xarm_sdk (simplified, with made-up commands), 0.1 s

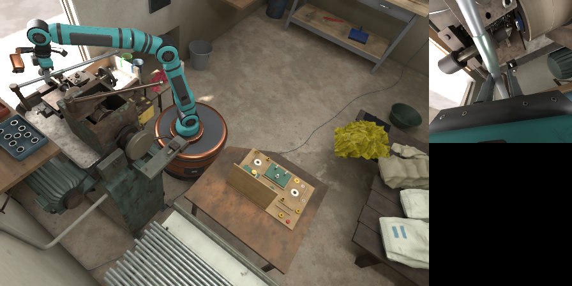R 678 -392 1151, 24 -7 -97, 27 96 0, 28. Base. Camera 1039 721 2077, -52 -25 -82, -58 80 13
arm.set_servo_cartesian([678.4, -392.4, 1151.2, -179.8, 14.7, 164.3])
arm.set_gripper_position(216)
base.move(0.0, 0.0, 0.0)

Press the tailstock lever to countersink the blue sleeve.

arm.set_servo_cartesian([683.0, -377.4, 1151.7, -180.0, 15.2, 160.2])
arm.set_gripper_position(200)
